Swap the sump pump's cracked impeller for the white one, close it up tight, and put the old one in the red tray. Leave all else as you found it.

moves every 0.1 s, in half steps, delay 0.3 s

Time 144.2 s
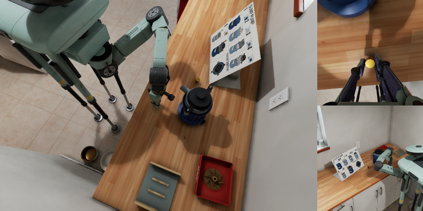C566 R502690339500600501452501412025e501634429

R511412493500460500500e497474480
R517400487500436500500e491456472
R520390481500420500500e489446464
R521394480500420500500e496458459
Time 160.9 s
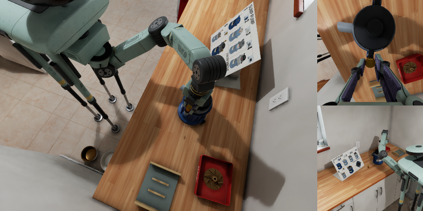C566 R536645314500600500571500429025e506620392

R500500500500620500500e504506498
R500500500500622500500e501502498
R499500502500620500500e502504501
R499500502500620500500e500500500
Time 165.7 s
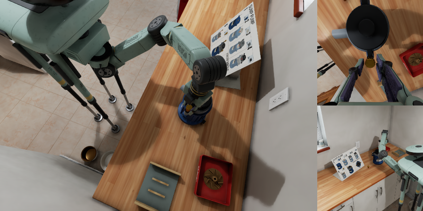C566 R536645314500600500571500430033e505619392

hold
R500500500500500500500
hold
hold
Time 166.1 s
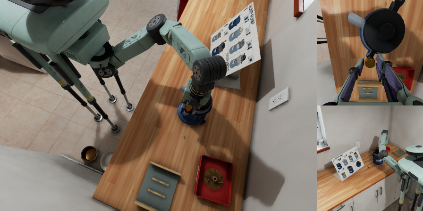C566 R536646314500600500594500466033e504618392

R500500500500500500488
hold
hold
hold
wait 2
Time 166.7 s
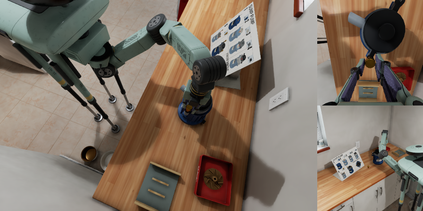C566 R536646314500600500594500467026e504618392

R500498500500508500495
R500500500500548500500
R500500500500592500500
R500500500500616500500e523534492
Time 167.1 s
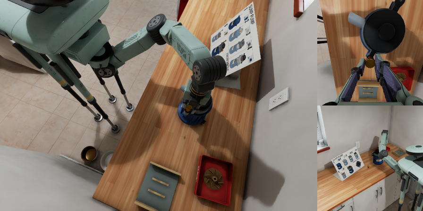C566 R536646314500600500594500466025e504618392

R500500500500618500500
R500500500500620500500
R500500500500622500500e509516496
R499500502500618500500e503506499
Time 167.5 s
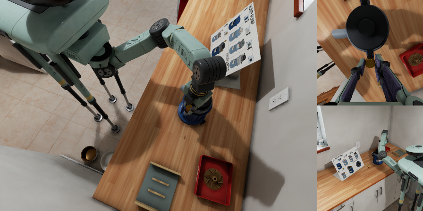C566 R536646314500600500555500416025e507622391

R499500502500620500500e501502503
R499500502502620501500e500500500
R499500502502620501500e500500500
R499500502502618501500e500500500
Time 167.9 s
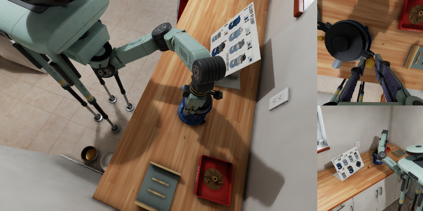C566 R536646314501600500471500404025e509626390

R499500502500620500500e500500500
R499500502500620500500e500500500
R501500503502620501500e500500500
R501500503503620499500e500500500
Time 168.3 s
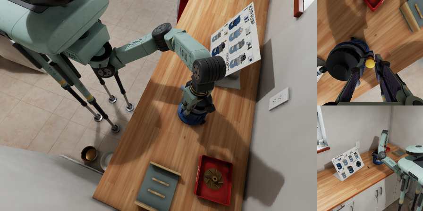C566 R536646314500600500408500460025e510626390

R501500503501620498500e500500500
R501500503500622500500e499500502
R501500503500620500500e499498502
R501500503501620498500e499498502
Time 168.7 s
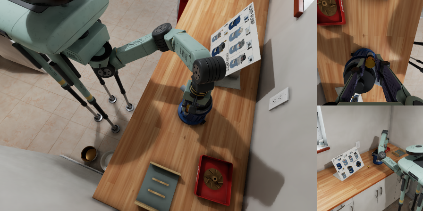C566 R535646314500600500410500544025e510626390

R501500503501618498500e500498500
R502500501500620500500e498496499
R502500501500620500500e498498499
R502500501500620500500e500500500
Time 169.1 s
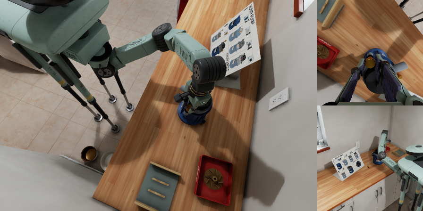C566 R535646314500600500475500597025e510626390

R502500501500612500500e500500500
R502500501500570500500
R502500501498528499500
hold
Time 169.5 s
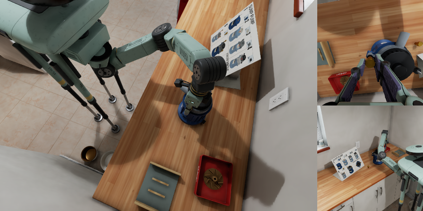C566 R535646314499600500558500582025e510626390

R502500501500500500500
hold
hold
R502500501500500500510
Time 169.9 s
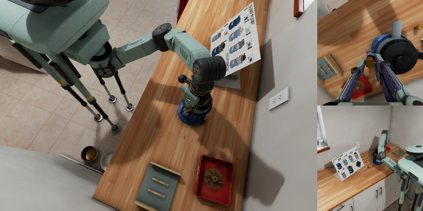C566 R535646314500600500574501567025e510626390

R502500501500500500507
hold
hold
R498500499500492500500
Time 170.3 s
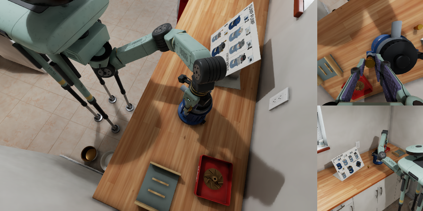C566 R536646314499600500574500567028e510626390

R498500499500452500500
R500500500500410500500
R500500500501390498500
R500500500500386500500e479468509
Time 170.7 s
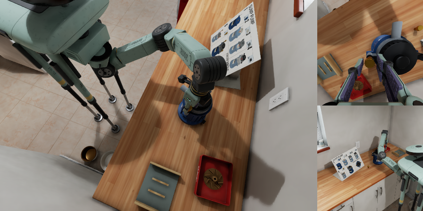C566 R535646314499600500570501571035e510626390

R500500500500384500500
R502498501500382500500e491486504
R500498500498382499500e499496502
R500500500498384499500e503506502
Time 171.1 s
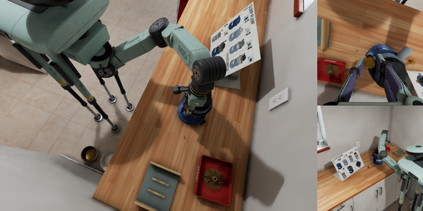C566 R536646314500600500499500600032e507621392

R500500500500386500500
R500500500500386500500e503502499
R500500500500384500500
R500502500500382500500e503504499
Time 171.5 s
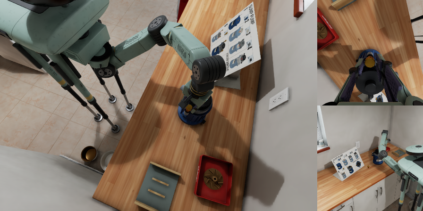C566 R535646314500600500424500565032e505619392

R500500500500386500500e500500500
R500500500500384500500e503506499
R500498500500386500500
R500500500500386500500e502504501
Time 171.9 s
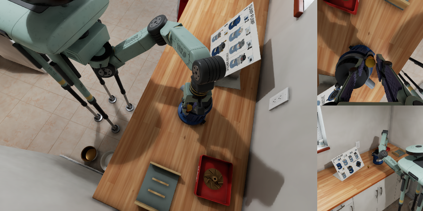C566 R535646314500600500401500486032e505619392

R500500500500382500500
R500502500500384500500e503506499
R500500500500382500500
R500500500500382500500e503506499
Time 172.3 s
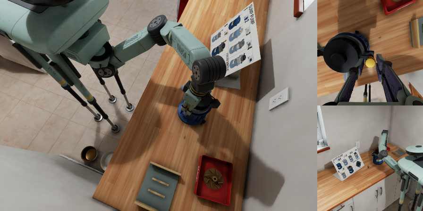C566 R535646314500600500443500418032e505619392

R500498500500384500500e500500500
R500500500500386500500e503504499
R500500500500384500500e499498502
R500500500500386500500e502502501
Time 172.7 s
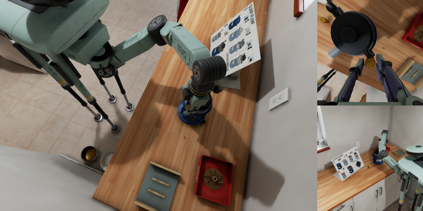C566 R535646314500600500525500403032e505619392

R500500500500382500500
R500500500500392500479e492488502
R500500500500430500500
R500500500500472500500
